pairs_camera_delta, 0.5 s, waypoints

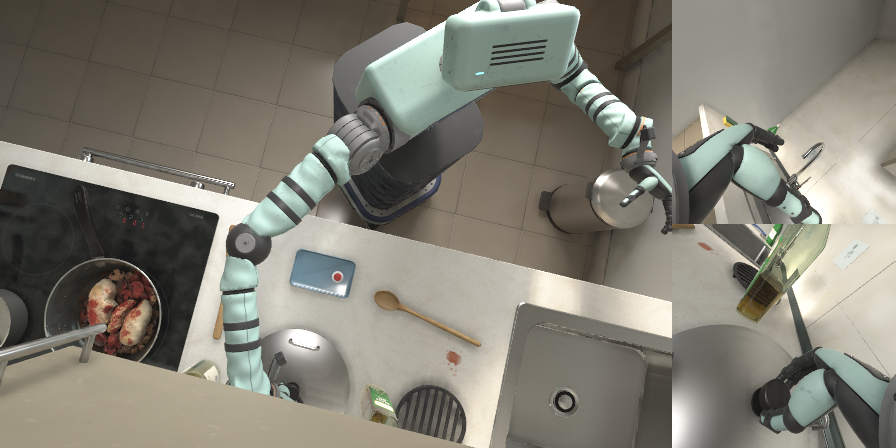R -106 410 953, -1 9 100, 63 77 -7, 34, tips 12 13 104, 18 59 105, 3 59 105. L 652 -18 834, -54 80 -24, -84 -53 12, 81, tips 13 10 103, 18 -89 104, 3 -89 105. Base. Camera 1046, 0 -10 -100

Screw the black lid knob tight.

R: position x=-2 y=-1 z=+3 rotation rx=-0.1 ry=+5.3 rz=+57.6 grip=-17 thumb thumb_x=+2 thumb_y=+21 thumb_z=-4 index index_x=-1 index_y=-15 index_z=-4 middle middle_x=+1 middle_y=-8 middle_z=-2 | L: position x=+0 y=-1 z=+0 rotation rx=-0.1 ry=+0.0 rz=+0.0 | base forward=+0 left=+0 turn_left=+0.0
